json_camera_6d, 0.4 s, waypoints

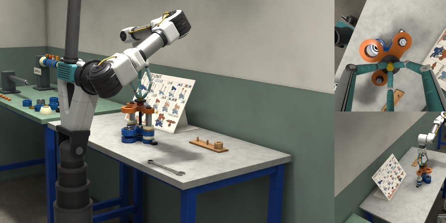R -128 -73 2431, -1 98 21, 80 -12 59, 15, tips 0 -14 198, 12 7 199, -11 6 198. Base. Camera 644, 1 -98 -21
{"arm": {"position": [-0.128, -0.073, 2.431], "rotation": [-0.606, -0.169, 0.777, 0.795, -0.118, 0.594], "gripper": 0.015, "thumb": [0.000, -0.014, 0.198], "index": [0.012, 0.007, 0.199], "middle": [-0.011, 0.006, 0.198]}, "base": [0.000, 0.000, 0.000]}

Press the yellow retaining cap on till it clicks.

{"arm": {"position": [-0.129, -0.071, 2.431], "rotation": [-0.606, -0.169, 0.777, 0.795, -0.118, 0.594], "gripper": 0.000, "thumb": [0.000, -0.004, 0.195], "index": [-0.003, -0.002, 0.193], "middle": [0.004, -0.001, 0.192]}, "base": [0.000, 0.000, 0.000]}
